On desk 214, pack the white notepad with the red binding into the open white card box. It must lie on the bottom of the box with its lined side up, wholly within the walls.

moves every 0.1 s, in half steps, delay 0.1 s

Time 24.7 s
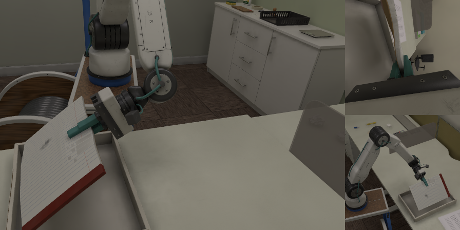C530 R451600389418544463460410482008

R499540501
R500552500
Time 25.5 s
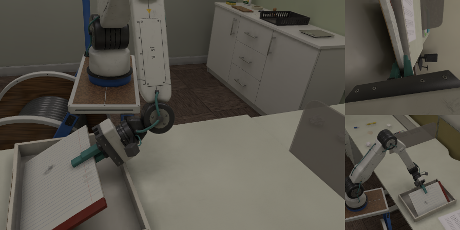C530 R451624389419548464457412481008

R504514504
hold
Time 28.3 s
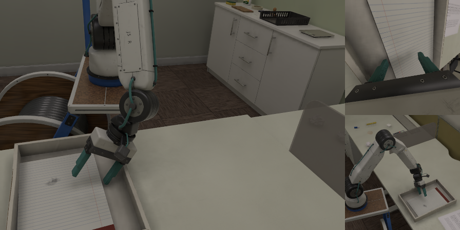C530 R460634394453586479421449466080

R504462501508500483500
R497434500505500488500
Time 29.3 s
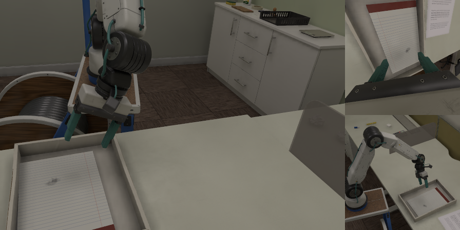C530 R458605393461591483417458464080

hold
hold
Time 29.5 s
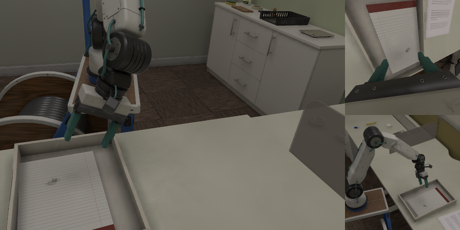C530 R458606393461591483417458464080

hold
hold
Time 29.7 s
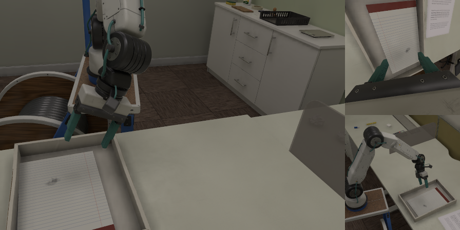C530 R458606393461591483417457464080

hold
hold
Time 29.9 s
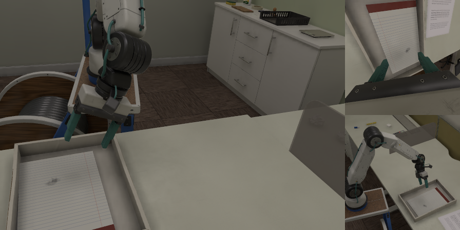C530 R458606393461591483417457464080

hold
hold
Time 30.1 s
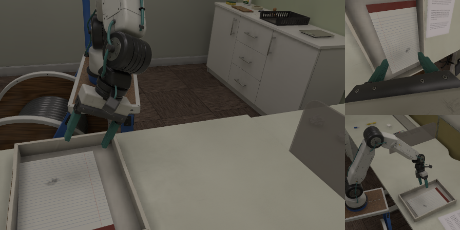C530 R458606393461591483417457464080

done
